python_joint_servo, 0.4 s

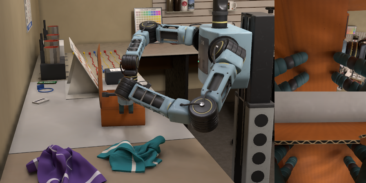R joints 97 33 -111 109 90 -71 -15, 415 -90 16, 0 0 -100, 0 100 0, 87, tips 19 -52 131, 19 52 131, -19 52 131, -19 -52 131. L joints 33 47 -39 108 -70 60 -59, 441 49 114, 0 -91 -41, 0 -41 91, 36, tips 19 26 111, 19 -25 110, -19 -26 110, -19 26 111. Torso joints 647. Base. Camera 458 1659 575, -4 -96 -26, -100 4 -2
right.servo_j([1.685, 0.572, -1.943, 1.900, 1.565, -1.247, -0.264])
right.gripper.move(0.087)
right.move_thumb(0.019, -0.052, 0.131)
right.move_index(0.019, 0.052, 0.131)
right.move_middle(-0.019, 0.052, 0.131)
right.move_ring(-0.019, -0.052, 0.131)
left.servo_j([0.571, 0.826, -0.689, 1.880, -1.219, 1.047, -1.036])
left.gripper.move(0.036)
left.move_thumb(0.019, 0.026, 0.111)
left.move_index(0.019, -0.025, 0.110)
left.move_middle(-0.019, -0.026, 0.110)
left.move_ring(-0.019, 0.026, 0.111)
torso.move(0.647)
base.move(0.000, 0.000, 0.000)

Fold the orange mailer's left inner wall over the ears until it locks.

right.servo_j([1.670, 0.569, -1.956, 1.894, 1.547, -1.230, -0.261])
right.gripper.move(0.086)
right.move_thumb(0.019, -0.049, 0.131)
right.move_index(0.019, 0.053, 0.132)
right.move_middle(-0.019, 0.050, 0.132)
right.move_ring(-0.019, -0.049, 0.132)
left.servo_j([0.766, 0.806, -0.866, 1.895, -1.504, 1.184, -0.783])
left.move_index(0.019, -0.026, 0.111)
left.move_middle(-0.019, -0.026, 0.111)
torso.move(0.646)
